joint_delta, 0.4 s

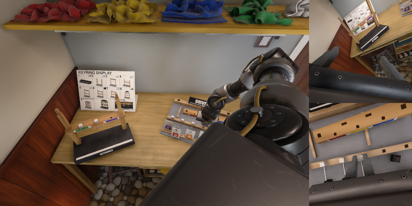R joints 56 81 -117 95 -24 -31 -15, 285 -667 80, 15 -34 -93, -92 -39 0, 15. L joints -27 34 -24 139 -5 -26 150, 341 137 268, 75 -59 -30, -59 -40 -70, 110. Torso joints 928. Base. Head -45 46. Camera 107 -58 825, 49 -49 -72, -71 -71 0

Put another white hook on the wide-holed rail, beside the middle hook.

R582484577636284394626485 L501500500500500499501500 B500500500 E500500
